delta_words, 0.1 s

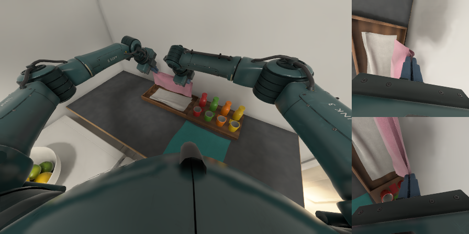R 63 358 522, 30 80 52, 40 -60 69, 2. L -115 359 624, 30 80 52, 40 -60 69, 2. Base. Head 6 52. Camera 529, 0 78 62, 100 0 0

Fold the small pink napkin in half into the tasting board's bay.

R right 11 down 3 away 20 tipaway 2 tipright 2 open 1 L right 11 down 2 away 20 tipaway 3 tipright 1 open 1 B500500500
